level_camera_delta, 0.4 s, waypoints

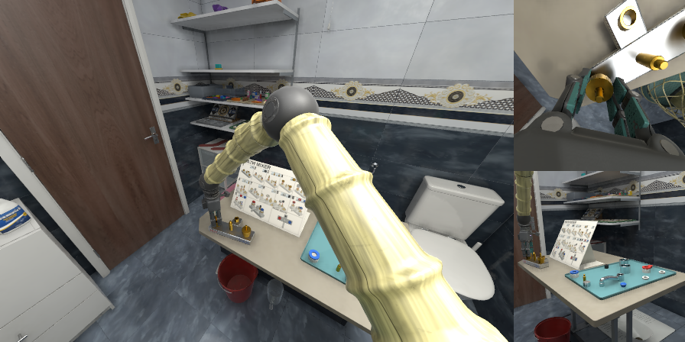R -202 636 605, -1 100 0, 34 1 -94, 40. Base. Camera 702, 0 51 86, 100 0 0

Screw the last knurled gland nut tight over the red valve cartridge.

R500500500500500500511 B500500500
